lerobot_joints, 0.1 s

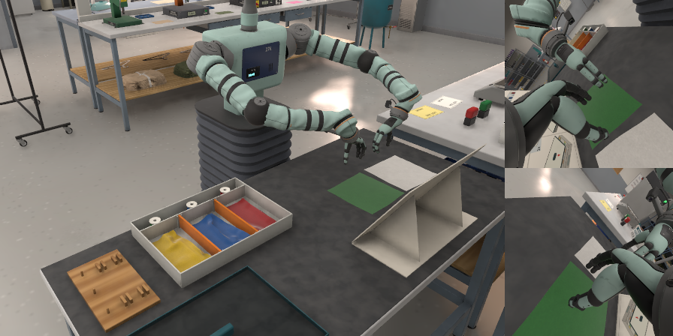R joints 71 16 -68 62 108 -61 -23, 490 96 108, -1 0 -100, 2 100 0, 60, tips 13 3 105, 18 75 106, 3 75 106. L joints 64 50 -63 67 137 -79 -50, 538 200 140, 0 0 -100, 2 100 0, 59, tips 12 -3 104, 18 -75 105, 4 -75 105. Torso joints 316. Base. Camera 1298 -1073 856, -66 56 -50, 65 76 0
{"right_j1.pos": 70.7, "right_j2.pos": 15.7, "right_j3.pos": -68.3, "right_j4.pos": 62.4, "right_j5.pos": 108.0, "right_j6.pos": -61.3, "right_j7.pos": -22.9, "right_grip.pos": 74, "right_thumb_x.pos": 12.7, "right_thumb_y.pos": 2.8, "right_thumb_z.pos": 104.6, "right_index_x.pos": 17.6, "right_index_y.pos": 75.1, "right_index_z.pos": 105.8, "right_middle_x.pos": 3.3, "right_middle_y.pos": 75.1, "right_middle_z.pos": 105.7, "left_j1.pos": 64.0, "left_j2.pos": 49.9, "left_j3.pos": -62.9, "left_j4.pos": 67.0, "left_j5.pos": 136.5, "left_j6.pos": -78.9, "left_j7.pos": -50.4, "left_grip.pos": 74, "left_thumb_x.pos": 12.4, "left_thumb_y.pos": -3.3, "left_thumb_z.pos": 104.3, "left_index_x.pos": 17.5, "left_index_y.pos": -75.0, "left_index_z.pos": 105.1, "left_middle_x.pos": 3.5, "left_middle_y.pos": -75.4, "left_middle_z.pos": 104.8, "t1.pos": 316.0, "forward.pos": 0.0, "left.pos": 0.0, "turn_left.pos": 0.0}

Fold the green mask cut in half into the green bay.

{"right_j1.pos": 70.5, "right_j2.pos": 15.4, "right_j3.pos": -68.3, "right_j4.pos": 61.9, "right_j5.pos": 107.9, "right_j6.pos": -61.2, "right_j7.pos": -23.3, "right_grip.pos": 73, "right_thumb_x.pos": 12.8, "right_thumb_y.pos": 3.8, "right_thumb_z.pos": 104.6, "right_index_x.pos": 17.6, "right_index_y.pos": 75.4, "right_index_z.pos": 105.8, "right_middle_x.pos": 3.3, "right_middle_y.pos": 75.3, "right_middle_z.pos": 105.7, "left_j1.pos": 64.0, "left_j2.pos": 49.9, "left_j3.pos": -62.9, "left_j4.pos": 66.9, "left_j5.pos": 136.6, "left_j6.pos": -78.9, "left_j7.pos": -50.5, "left_grip.pos": 73, "left_thumb_x.pos": 12.5, "left_thumb_y.pos": -3.7, "left_thumb_z.pos": 104.3, "left_index_x.pos": 17.7, "left_index_y.pos": -74.9, "left_index_z.pos": 105.0, "left_middle_x.pos": 3.6, "left_middle_y.pos": -75.6, "left_middle_z.pos": 104.8, "t1.pos": 316.0, "forward.pos": 0.0, "left.pos": -0.1, "turn_left.pos": 0.0}
